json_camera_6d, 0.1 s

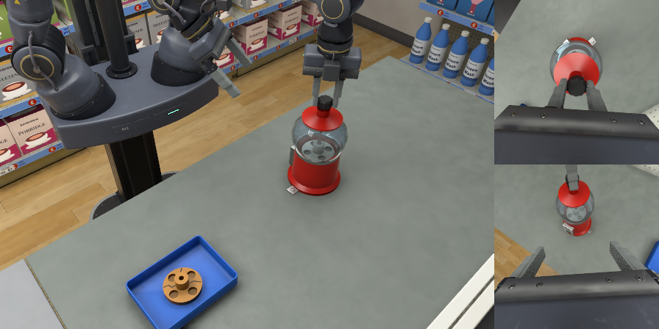R -15 -193 941, 63 64 44, -21 68 -70, 110. L 170 -140 939, 0 72 70, 99 10 -10, 32. Base. Camera 1590, 0 -72 -70
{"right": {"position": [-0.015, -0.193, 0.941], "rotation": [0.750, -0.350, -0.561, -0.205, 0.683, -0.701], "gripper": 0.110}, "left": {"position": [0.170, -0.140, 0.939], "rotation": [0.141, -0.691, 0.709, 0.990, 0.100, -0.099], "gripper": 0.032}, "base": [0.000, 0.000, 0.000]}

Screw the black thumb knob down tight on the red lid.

{"right": {"position": [-0.015, -0.193, 0.941], "rotation": [0.751, -0.350, -0.561, -0.206, 0.683, -0.701], "gripper": 0.110}, "left": {"position": [0.170, -0.139, 0.939], "rotation": [0.625, -0.542, 0.562, 0.781, 0.437, -0.447], "gripper": 0.020}, "base": [0.000, 0.000, 0.000]}
